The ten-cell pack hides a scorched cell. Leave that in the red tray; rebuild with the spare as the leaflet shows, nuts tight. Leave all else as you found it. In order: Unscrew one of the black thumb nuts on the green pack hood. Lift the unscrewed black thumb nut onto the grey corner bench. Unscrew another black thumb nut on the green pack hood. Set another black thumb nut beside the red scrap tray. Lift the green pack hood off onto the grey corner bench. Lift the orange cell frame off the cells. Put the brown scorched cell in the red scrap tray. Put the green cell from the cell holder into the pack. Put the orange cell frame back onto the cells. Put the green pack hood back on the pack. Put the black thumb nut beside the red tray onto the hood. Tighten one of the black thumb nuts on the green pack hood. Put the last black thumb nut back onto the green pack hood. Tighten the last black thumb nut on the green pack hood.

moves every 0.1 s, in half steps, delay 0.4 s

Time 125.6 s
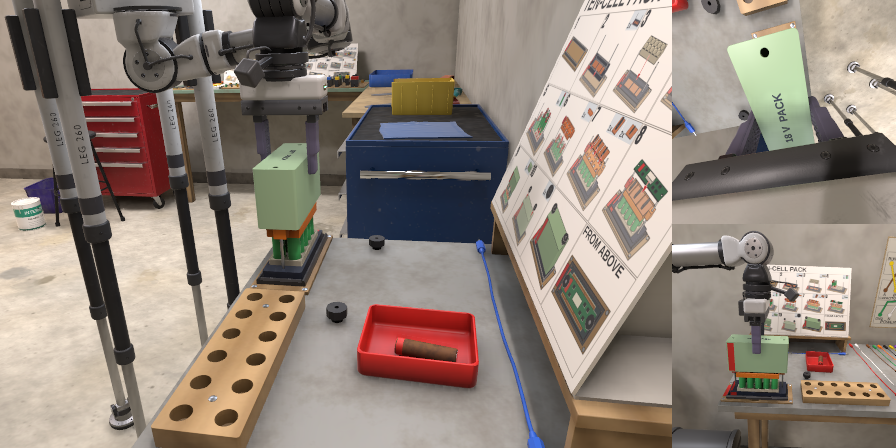C522 R482550416500600500401500515057e495500505

R500528500
R499520502
R499518502
R500514500
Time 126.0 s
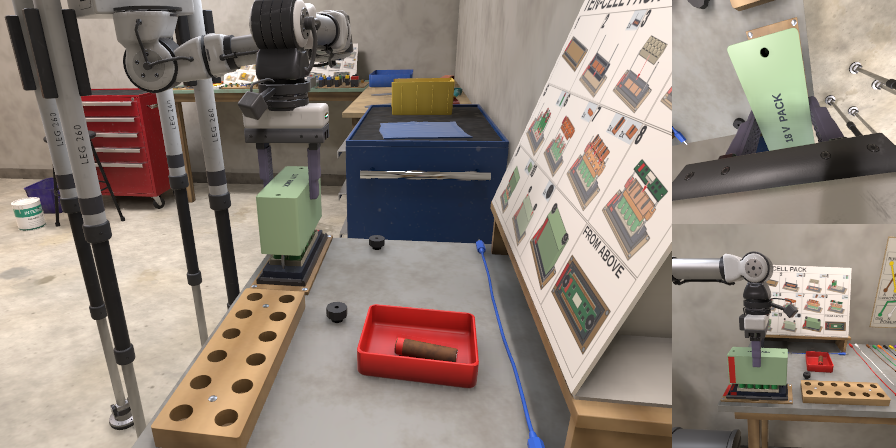C522 R482560416500600500401500515057e495504505

R501508498
R500504500
hold
hold
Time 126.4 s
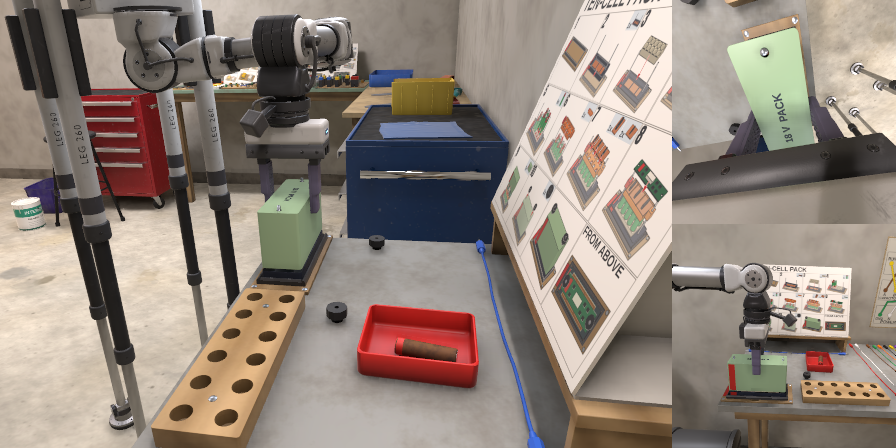C522 R482564416500600500401500515057e496507506

R500500500
hold
hold
hold
R500500500500500500511
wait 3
R500494500
R500482500
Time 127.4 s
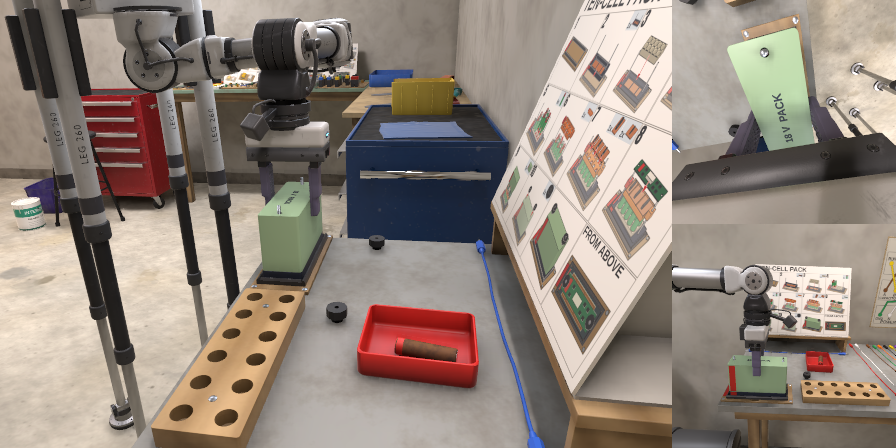C522 R482565416500600500401500515057e496507506

R500468500
R500460500500498500500
R501460496502492501500
R505462486500480500500
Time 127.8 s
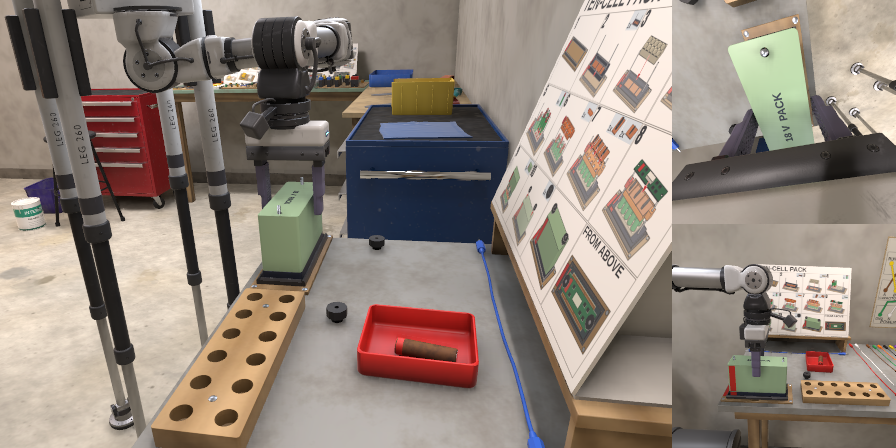C522 R482564416500600500401500515068e496507506

R512470471500464500500
R521480450500444500500
R528492431500426500500
R532502419500410500500
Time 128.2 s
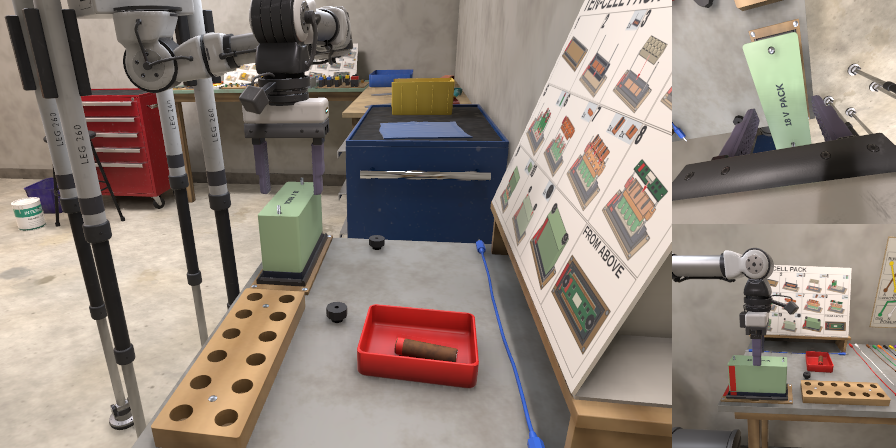C522 R482556415500600500401500511068e495503505

R535510416500400500500
R535518419500396500500
R532528423498394499500
R531540428500394497500
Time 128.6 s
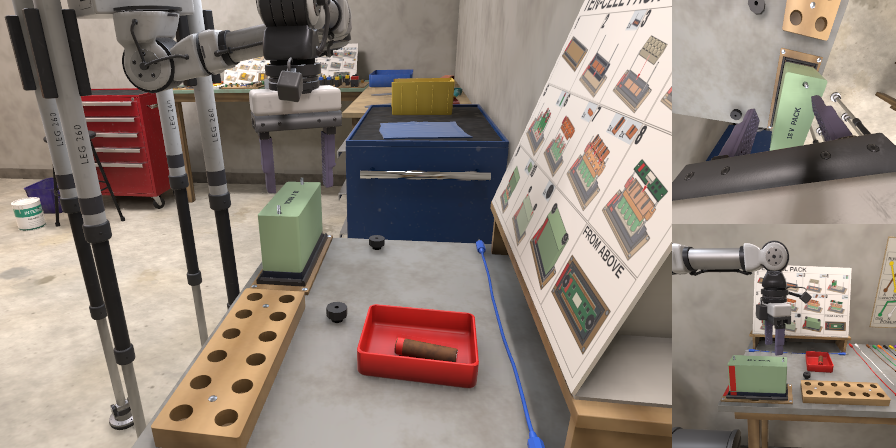C522 R487552403500600500406500465068e494499495

R527554435500398497500
R521564450498408499500
R516568467498422499500
R510560480500442500500
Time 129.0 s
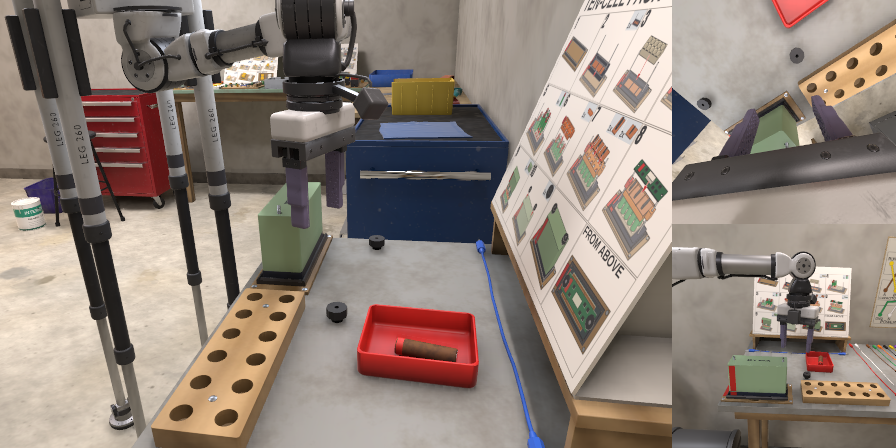C522 R494557386499600501459500409068e490499478

R505546491500460500500
R501530496498476499500
R500520500498486499500
R500510500500492500500
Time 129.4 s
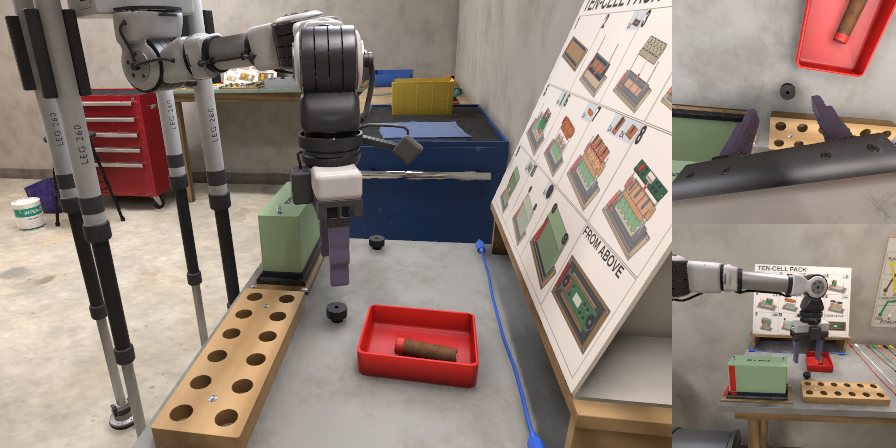C522 R498570376499600500522501402068e486505466

R500506500
hold
hold
hold
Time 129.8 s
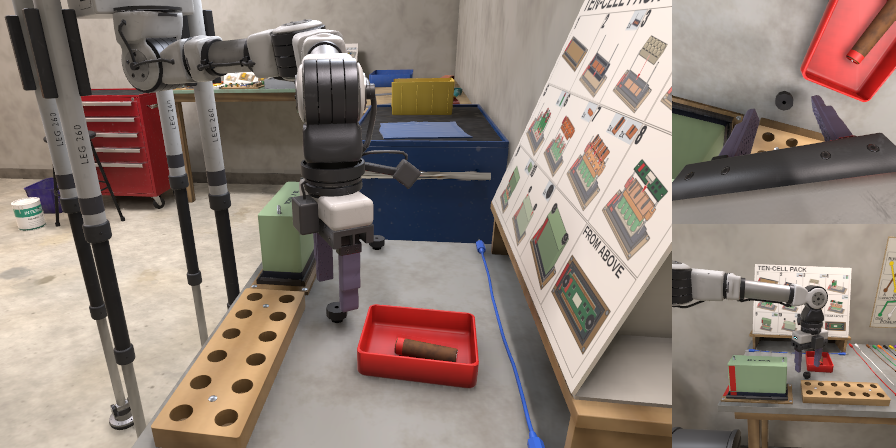C522 R499576375500600500539500408068e485509465

R500512500500500500468
R500526500
R500532500
R500528500
R500520500e502518501
